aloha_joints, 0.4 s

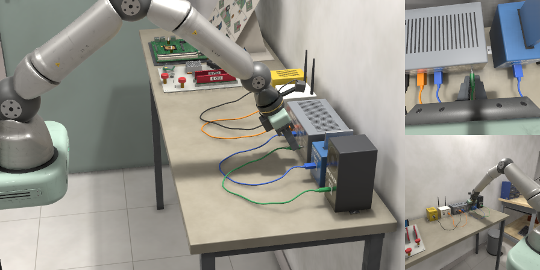R joints 8 45 5 87 -4 20 -1, 731 -45 54, 47 0 -88, 0 -100 0, 9. Torso joints 531. Base. Camera 270 -1555 893, 13 88 -46, 99 -15 -2
[0.136, 0.786, 0.090, 1.519, -0.071, 0.353, -0.025, 0.08, 0.531, 0.000, 0.000, 0.000]

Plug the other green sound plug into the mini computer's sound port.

[0.130, 0.835, 0.090, 1.423, -0.071, 0.399, -0.026, 0.00, 0.531, 0.000, 0.000, 0.000]
